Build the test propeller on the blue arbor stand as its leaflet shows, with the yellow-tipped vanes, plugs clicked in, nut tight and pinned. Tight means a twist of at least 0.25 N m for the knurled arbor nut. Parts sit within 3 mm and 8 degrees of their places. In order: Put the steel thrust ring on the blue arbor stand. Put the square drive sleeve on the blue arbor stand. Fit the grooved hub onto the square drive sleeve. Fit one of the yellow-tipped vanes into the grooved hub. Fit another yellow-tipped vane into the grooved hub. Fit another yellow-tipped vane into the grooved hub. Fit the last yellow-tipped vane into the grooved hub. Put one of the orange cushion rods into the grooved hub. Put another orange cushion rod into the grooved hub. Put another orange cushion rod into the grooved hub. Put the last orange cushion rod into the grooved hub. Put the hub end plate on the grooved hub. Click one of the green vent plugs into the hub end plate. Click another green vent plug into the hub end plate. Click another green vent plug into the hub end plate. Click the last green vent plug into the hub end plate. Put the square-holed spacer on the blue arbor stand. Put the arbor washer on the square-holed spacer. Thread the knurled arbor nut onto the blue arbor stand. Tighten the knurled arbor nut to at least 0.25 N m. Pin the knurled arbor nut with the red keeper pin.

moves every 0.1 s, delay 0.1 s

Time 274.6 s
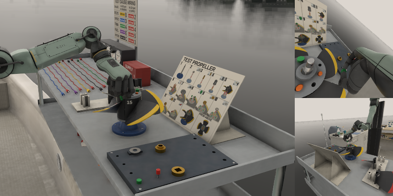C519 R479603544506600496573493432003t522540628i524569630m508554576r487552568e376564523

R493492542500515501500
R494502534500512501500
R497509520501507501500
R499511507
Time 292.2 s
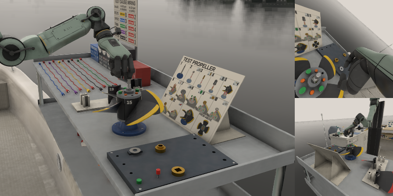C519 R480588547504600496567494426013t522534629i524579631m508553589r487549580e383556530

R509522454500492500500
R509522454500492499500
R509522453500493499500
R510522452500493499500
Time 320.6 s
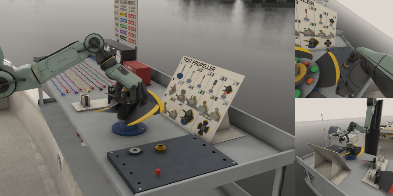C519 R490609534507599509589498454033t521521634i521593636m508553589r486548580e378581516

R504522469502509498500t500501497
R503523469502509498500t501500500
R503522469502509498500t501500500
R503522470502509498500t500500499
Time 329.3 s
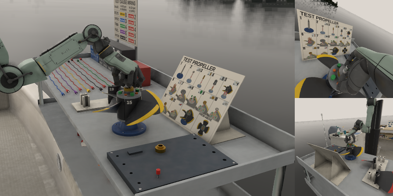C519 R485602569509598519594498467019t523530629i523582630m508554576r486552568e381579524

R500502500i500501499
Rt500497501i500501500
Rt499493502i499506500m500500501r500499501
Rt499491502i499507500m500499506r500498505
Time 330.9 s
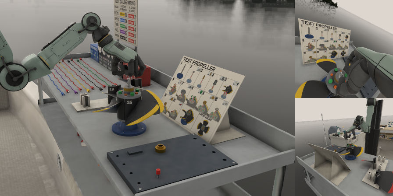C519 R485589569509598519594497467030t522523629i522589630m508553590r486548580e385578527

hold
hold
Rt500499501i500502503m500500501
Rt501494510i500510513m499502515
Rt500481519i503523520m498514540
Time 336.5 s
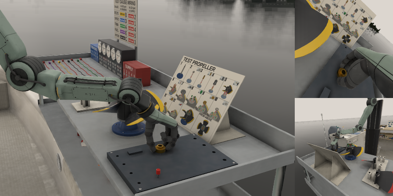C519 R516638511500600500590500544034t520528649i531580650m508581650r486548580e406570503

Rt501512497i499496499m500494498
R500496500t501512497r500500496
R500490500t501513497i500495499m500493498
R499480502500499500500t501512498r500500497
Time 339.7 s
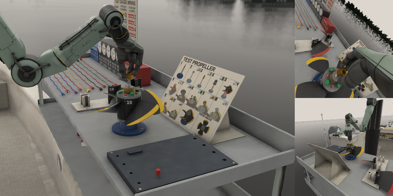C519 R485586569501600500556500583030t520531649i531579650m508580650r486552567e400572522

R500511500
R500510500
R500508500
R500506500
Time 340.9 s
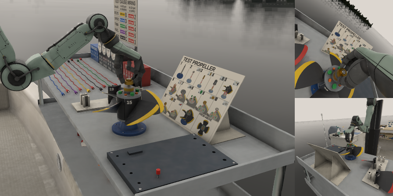C519 R485592569501600500597499525030t519531648i531579650m508580650r486552567e388577525

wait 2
Rt502511498i499495499m500494498
Rt500503500i500499500m500498500
Rt500499500i500501500m500501500
hold
Rt500499500i500501500
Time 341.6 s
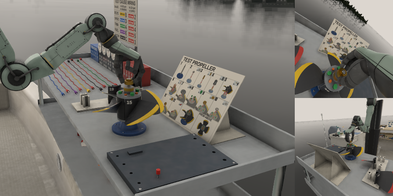C519 R485592569502600499598498521033t518529649i531580650m508581651r486552567e387577526

Rt500499500i500501500m500501500
Rt500496500i500504500m500503500
Rt501493500i500508500m500509499r500498505
Rt501495500m500507499r500497508
Rt501498500m500504500r500497509
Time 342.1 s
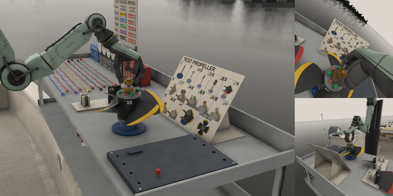C519 R485592569502600499598498521044t519524649i531586650m508588650r487551570e387577526

Rr500499507
Rm500499500r500499505
R499500500500499499500r500500503
R493502500501495497500
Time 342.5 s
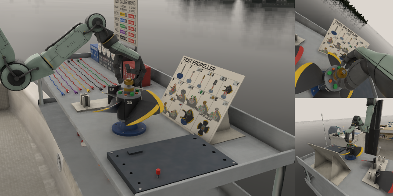C519 R485592569502600499598498521047t519523649i531589650m508589650r487548579e387577526

R490504498502492495500
R493503489502491497500
R497501482501491499500
R499501477500491500500i499497500
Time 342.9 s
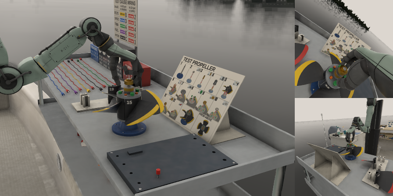C519 R482593567507600502594492532050t519523649i532593650m508591650r487549579e382579522

R496501475500491501500i498493499
R488501474500491501500i497488499
R479501478500491501500i498485499
R468501493500491501500i500484498
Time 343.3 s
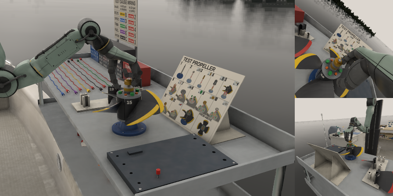C519 R480593557507600503589492545049t519523649i530594650m508589650r487549579e380580517

R466500508499491500500i500493499
R474501522499490501500i501502500
R487501528500490501500i501505501
R502500527500491501500i501505501
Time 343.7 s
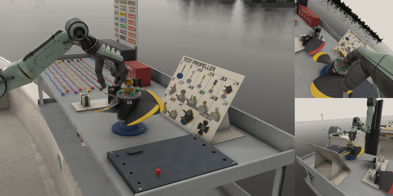C519 R467594562506600504582493557044t519523649i530585649m508589650r487549579e372582515

R513500522500491501500
R520500513501491500500
R524500504501491500500
R526500496500491500500m500501500
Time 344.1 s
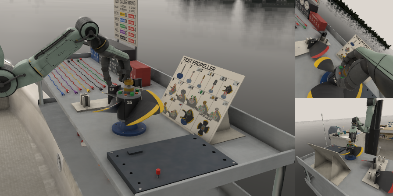C519 R473594570505600505573493568045t519524649i531588650m508587649r487549579e379580518

R527500489500492500500
R526500481500493500500
R521500478501492500500
R514500477501492500500m499494499
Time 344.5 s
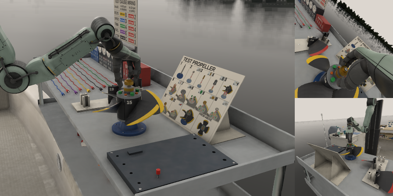C519 R483594566504600505563493578049t519524649i532591650m508592650r487549579e390577519

R509500476500492499500
R503500473499492500500i498489499m500499500
R494501471499491500500i498485498m500501500
R478501476500490500500i499483498
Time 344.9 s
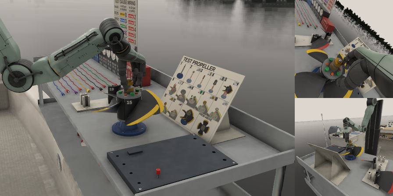C519 R488594557504600506552493585050t519524649i530596651m508588650r487549579e396575515

R466500487500490500500i500489498
R465500504500491501500i501501500
R472501518499491501500i501505501
R486501524499491501500
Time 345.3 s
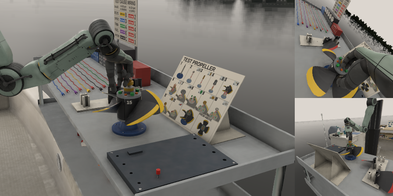C519 R474594554504600507540492592044t519523649i530584649m508589650r487549579e390577513

R499501524500491501500i500503501
R511500521500491501500
R518500516500491500500
R524500511501491500500
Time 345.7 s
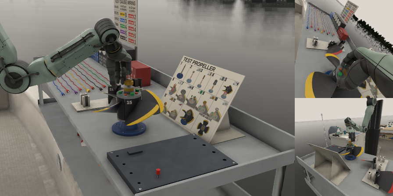C519 R474594564502600506526494596045t519524649i530589650m509587649r487549579e393576516

R529499505501492500500
R532500498500492500500
R529501492500492499500
R523500488501492499500m499496500
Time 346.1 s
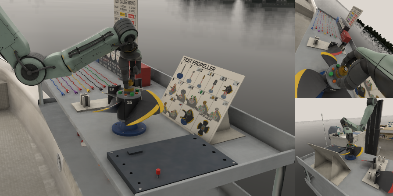C519 R486594566500600507511493599049t519524649i531591650m508591650r487549579e406570518

R519499484500492499500i499495499m500499500
R516500478500493500500i499490499
R508500472500495500500i499486499
R490501466500497500500i500484499
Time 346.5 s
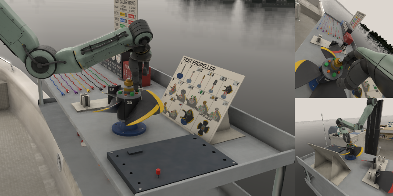C519 R494594560500600507500493600050t519524649i530596650m508589650r487549579e416563517

R472500470i501489499
R462499487i501500500
R462500505499500500500i500505500
R472502519
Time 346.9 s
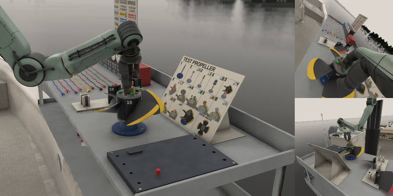C519 R481594551501600508498492600044t519523649i531584650m508589650r487549579e408568512

R486502525i500503500
R500501526
R510500523
R518500519
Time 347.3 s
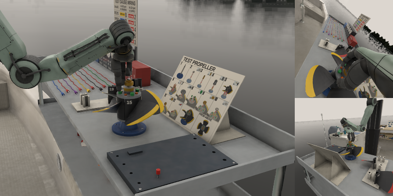C519 R476595561500600507498493600045t519524649i531588650m509586649r487549579e403571516

R525500513m499503501
R529500505m498499500
R528501497m498495499
R523500490
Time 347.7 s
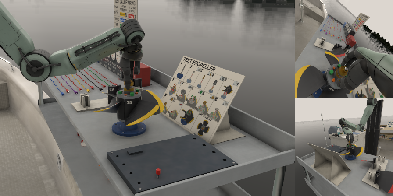C519 R486595566499600507497493600048t519524649i531591650m508591650r487549579e410567519

R519499484
R515500477i498490500m501500500
R511500474i499486499
R505500481i500483499
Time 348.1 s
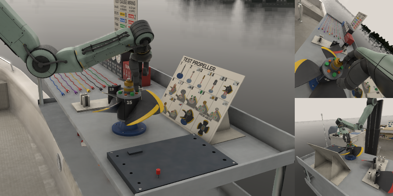C519 R494595560500600507499493600050t519524649i530597651m508589650r487549579e416563517

Ri501489498
Ri501500500
Ri500505501
hold
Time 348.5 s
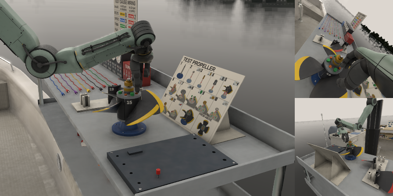C519 R494595557500600507499493600044t519523649i531584649m508589650r487549579e417562515

hold
R501500498i500501500
R501500499
hold
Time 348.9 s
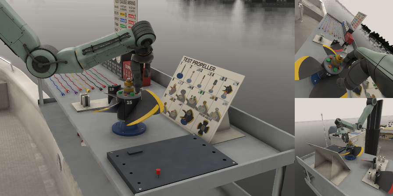C519 R494595557500600507498493600046t519524649i530588650m508589650r487549579e417562515

hold
R487500487
R474500476
R464500484
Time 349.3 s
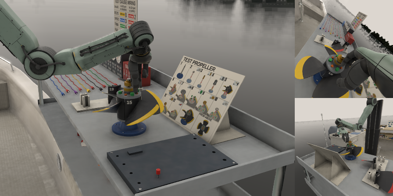C519 R491595553500600507499493600046t519524649i530589650m509589650r487549579e416563514

R461499499
R469500515
R482501525
R497502527
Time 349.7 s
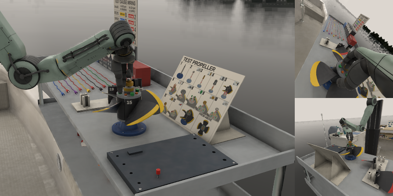C519 R477595555501600507499493600046t519524649i530589650m509589650r487549579e403571513

R509501525
R517500519
R524499514
R529500507
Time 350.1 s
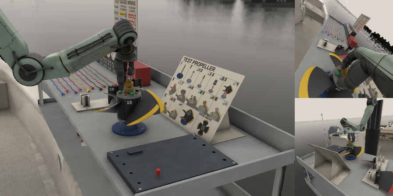C519 R479595565500600507497493600049t519524649i530589650m511594651r487549579e405570517

R529501499m497494499
R524500491m498494499
R520499485
R516500478i499491499m501500500
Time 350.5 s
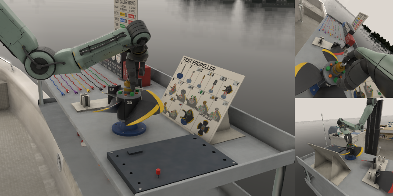C519 R490595565499600507498493600050t519524649i532598651m507588650r487549579e414564518

R510500472i499487498m501501500
R493500467i500485498
R475500469i500490499
R464500484i500500501
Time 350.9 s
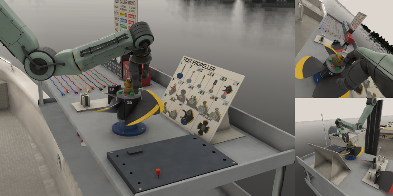C519 R491595553500600507499493600045t519523649i530585649m508589650r487549579e415564514

R461500502i500504501
R470501517
R482501524
R497501526
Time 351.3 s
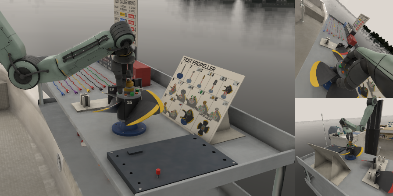C519 R477595555501600507499493600046t519524649i530588650m508589650r487549579e403571513

R508500524
R517500520
R525500515m498504501
R530500507
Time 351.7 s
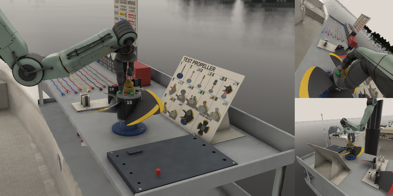C519 R479595565500600507497493600048t519524649i530588650m510593651r487549579e405570517

R529501499m497495499
R524500491m499495499
R520499485
R516499478i499491499m501499500
